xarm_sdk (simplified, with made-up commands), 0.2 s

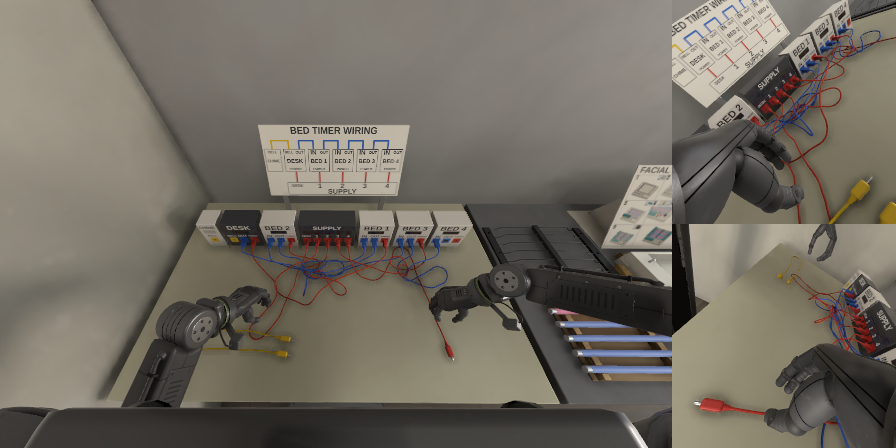R 316 -296 84, -18 -12 -98, 24 96 -16, 27, tips 12 20 105, 18 59 106, 3 59 105, -11 59 102, -23 61 92. L 321 190 120, -4 -13 -99, -94 34 0, 28, tips 13 -19 104, 17 -60 105, 3 -59 105, -11 -60 102, -23 -62 91. Base. Head 0 50. Camera 128 -1 704, 64 0 -77, 0 -100 0
right.set_servo_cartesian([315.9, -295.7, 83.9, -170.4, -8.3, 164.8])
right.set_gripper_position(280)
right.move_thumb(12.5, 19.7, 104.6)
right.move_index(17.8, 58.8, 105.6)
right.move_middle(3.3, 59.0, 104.9)
right.move_ring(-10.6, 59.3, 102.1)
right.move_little(-23.2, 60.8, 91.8)
left.set_servo_cartesian([321.2, 190.1, 120.2, -179.8, -7.9, -109.8])
left.set_gripper_position(290)
left.move_thumb(12.7, -19.2, 104.4)
left.move_index(17.2, -59.6, 104.8)
left.move_middle(3.4, -58.9, 105.2)
left.move_ring(-10.5, -59.6, 101.9)
left.move_little(-23.1, -61.7, 91.4)
base.move(0.0, 0.0, 0.0)
head.move(0.1, 50.3)

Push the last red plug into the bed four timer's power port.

right.set_servo_cartesian([285.2, -309.1, 61.1, -179.1, -8.2, 184.6])
right.set_gripper_position(281)
right.move_thumb(12.9, 19.0, 104.2)
right.move_index(17.4, 59.4, 105.2)
right.move_middle(3.0, 59.7, 105.4)
right.move_ring(-10.0, 59.3, 102.3)
right.move_little(-23.6, 61.0, 91.9)
left.set_servo_cartesian([321.4, 190.2, 120.2, -179.8, -8.0, -109.8])
left.set_gripper_position(289)
left.move_thumb(12.6, -19.3, 104.4)
left.move_index(17.2, -59.5, 104.8)
left.move_middle(3.4, -59.3, 104.7)
base.move(0.0, -0.1, 0.0)
head.move(0.0, 50.3)
